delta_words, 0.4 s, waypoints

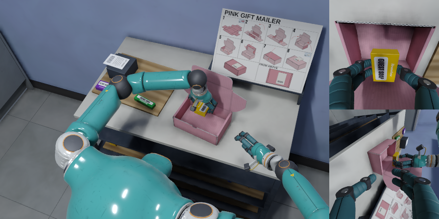R 209 1116 661, -44 47 77, -42 -86 28, 34, tips 0 -26 145, 12 25 147, -12 25 147. L 77 1154 871, 13 97 20, -85 0 53, 47, tips 0 33 145, 12 -31 146, -12 -31 147. Base. Camera 2129, -6 80 60, 100 8 0

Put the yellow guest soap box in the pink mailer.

R right 0 close 1t500501500i500501500m500500500 L down 52 tipaway 0 close 15t500485496i500511498m500513497 B500500500
